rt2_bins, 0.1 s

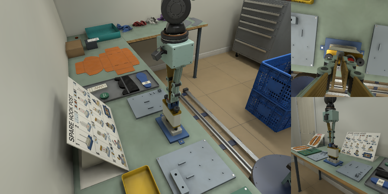R 722 -326 201, 0 -1 -100, 0 -100 1, 10. Base. Camera 998 182 647, -23 -76 -61, -93 35 -8

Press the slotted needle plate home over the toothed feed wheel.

0 128 129 125 128 128 128 241 128 128 128
